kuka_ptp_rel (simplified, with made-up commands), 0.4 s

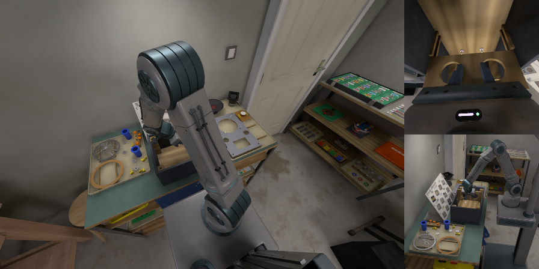R joints -22 23 -2 126 -41 53 143, 431 9 1012, -1 -57 -82, 100 -1 0, 41. Torso joints 591. Base. Camera -7 118 1598, 58 -27 -77, -42 -91 0

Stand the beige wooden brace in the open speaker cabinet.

PTP_REL {A1 -0.18, A2 0.69, A3 -0.14, A4 0.12, A5 -0.30, A6 -0.64, A7 0.65}
GRIP(31.1)
